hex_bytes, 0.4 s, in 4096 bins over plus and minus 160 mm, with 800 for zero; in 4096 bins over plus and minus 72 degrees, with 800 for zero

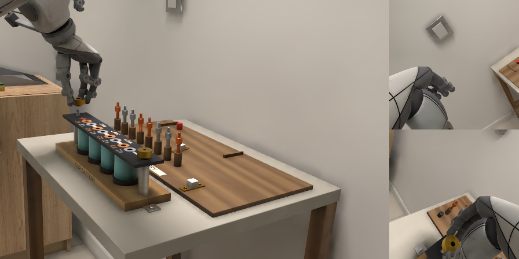R -242 222 946, 0 100 -1, 50 1 87, 23, tips 16 32 134, 26 72 135, 7 72 135, -11 47 61. L -365 38 1231, 0 100 0, -81 0 -59, 104, tips 9 10 133, 25 -112 135, 6 -113 135, -11 -113 131. Base. Camera 343, 2 28 96, 100 -7 0

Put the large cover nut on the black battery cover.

7FC7F488B7F880B800E9A800800800800800800800800800800800800800800800800800800000800800800800800800800800800800800800800800800
